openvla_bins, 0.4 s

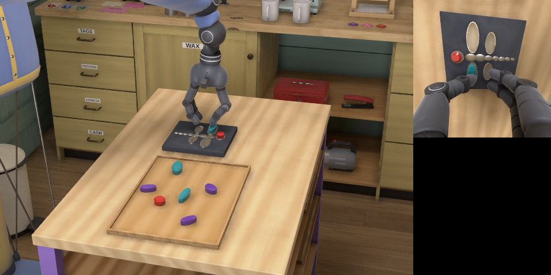R -4 -60 2046, -7 88 47, -96 -19 19, 24, tips 0 -23 176, 15 23 178, -15 23 178. Base. Camera 930, -1 -89 -45

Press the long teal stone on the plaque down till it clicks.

127 138 133 128 128 128 43 128 127 129 128 128 128 128 128 128 128 128 128
